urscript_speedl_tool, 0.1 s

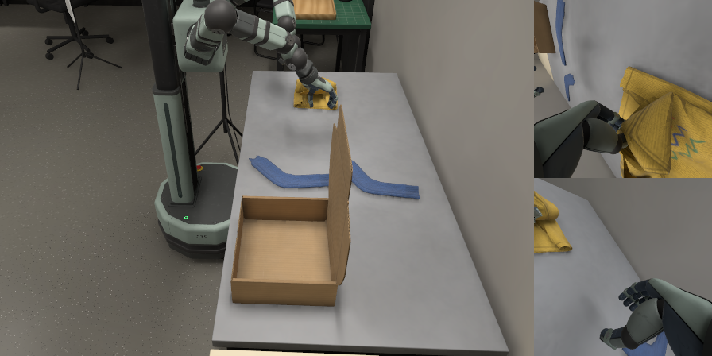R 185 782 1385, 0 100 1, 99 0 14, 50, tips 12 8 104, 18 70 105, 3 70 105, -11 71 102. L 192 863 1661, 59 73 35, -5 -40 92, 0, tips 14 -32 105, 18 -46 106, 3 -43 106, -11 -39 102. Base. Camera 1702, 0 63 78, 100 0 0

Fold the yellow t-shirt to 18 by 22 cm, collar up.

speedl(in_tool([0.000, 0.000, 0.000, 0.00, 0.00, 0.00]), a=5) # right
rq_move(96) # right
set_thumb([0.000, 0.000, 0.000]) # right
set_index([0.000, 0.000, 0.000]) # right
set_middle([0.000, 0.000, 0.000]) # right
set_ring([0.000, 0.000, 0.000]) # right
speedl(in_tool([0.000, 0.000, 0.000, 0.00, 0.00, 0.00]), a=5) # left
rq_move(255) # left
set_thumb([0.000, 0.000, 0.000]) # left
set_index([0.000, 0.000, 0.000]) # left
set_middle([0.000, 0.000, 0.000]) # left
set_ring([0.000, 0.000, 0.000]) # left
set_base([0.000, 0.000, 0.00])
